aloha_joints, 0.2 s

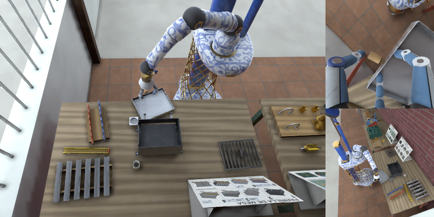R joints 61 57 -7 87 3 36 -89, 261 -479 23, -6 -2 -100, 92 38 -7, 76, tips 0 -46 147, 40 23 146, -40 23 147. Torso joints 561. Base. Camera 981 -483 1114, -48 8 -87, 6 100 6
[1.063, 0.997, -0.116, 1.523, 0.051, 0.634, -1.559, 0.54, 0.000, -0.046, 0.147, 0.040, 0.023, 0.146, -0.040, 0.023, 0.147, 0.561, 0.000, 0.000, 0.000]

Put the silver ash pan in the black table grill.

[1.064, 1.015, -0.113, 1.518, 0.051, 0.619, -1.558, 0.54, 0.000, -0.046, 0.147, 0.040, 0.023, 0.146, -0.040, 0.023, 0.147, 0.561, 0.000, 0.000, 0.000]
